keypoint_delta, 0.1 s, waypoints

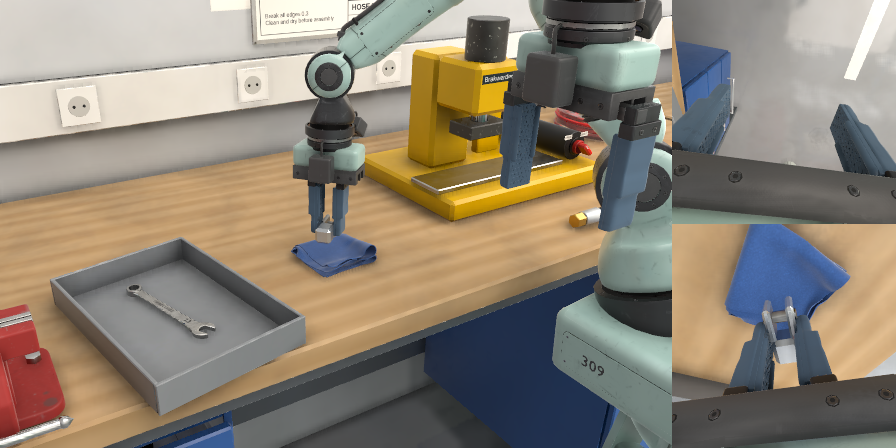R -11 403 878, -2 100 -5, 95 0 -30, 24. L 188 197 496, 0 100 0, 52 0 -86, 94. Camera 470, 0 42 91, 100 0 0

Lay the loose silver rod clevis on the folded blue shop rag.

R507530493523500491479500508 L499499500500501500500501500
